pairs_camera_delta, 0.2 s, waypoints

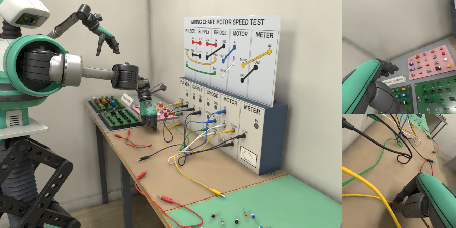R -79 69 1383, 11 94 33, 25 30 -92, 0, tips 15 41 125, 18 52 126, 6 44 64, -10 41 57, -22 41 52. L -319 -308 1466, 2 95 31, -70 23 -67, 96, tips 15 12 123, 21 -106 124, 4 -106 125, -13 -107 122, -28 -104 102. Base. Camera 510, -1 -95 -31

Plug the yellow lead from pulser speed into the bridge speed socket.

R: position x=-17 y=+0 z=-13 rotation rx=-0.3 ry=-6.3 rz=-1.6 grip=+1 thumb thumb_x=+2 thumb_y=+24 thumb_z=-10 index index_x=+3 index_y=-23 index_z=-11 middle middle_x=+0 middle_y=+1 middle_z=-1 ring ring_x=+0 ring_y=+1 ring_z=-2 little little_x=+0 little_y=+0 little_z=-1 | L: position x=+0 y=+0 z=+0 | base forward=+0 left=+0 turn_left=+0.0
